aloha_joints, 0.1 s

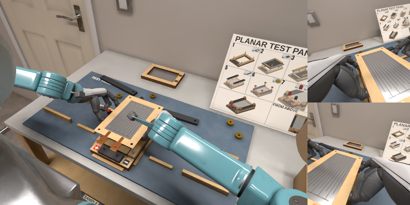R joints 78 50 -82 129 38 -63 101, 472 -86 70, 1 50 -87, 100 -8 -3, 36, tips 16 9 124, 21 86 126, 5 34 78. L joints 83 48 -88 129 38 -62 105, 473 76 69, 1 -50 -87, -100 -8 3, 36, tips 15 -8 125, 22 -84 125, 6 -34 78. Torso joints 268. Base. Camera 64 -313 614, 66 35 -67, 47 -88 0
[1.449, 0.846, -1.530, 2.248, 0.662, -1.089, 1.835, 0.37, 0.015, -0.008, 0.125, 0.022, -0.084, 0.125, 0.006, -0.034, 0.078, 1.362, 0.881, -1.431, 2.259, 0.671, -1.101, 1.763, 0.38, 0.016, 0.009, 0.124, 0.021, 0.086, 0.126, 0.005, 0.034, 0.078, 0.268, 0.000, 0.000, 0.000]

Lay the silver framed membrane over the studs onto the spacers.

[1.450, 0.849, -1.531, 2.245, 0.668, -1.079, 1.824, 0.39, 0.015, -0.008, 0.125, 0.020, -0.087, 0.125, 0.006, -0.034, 0.078, 1.361, 0.880, -1.431, 2.262, 0.669, -1.104, 1.766, 0.37, 0.017, 0.009, 0.123, 0.021, 0.086, 0.126, 0.005, 0.034, 0.078, 0.268, 0.000, 0.000, 0.000]
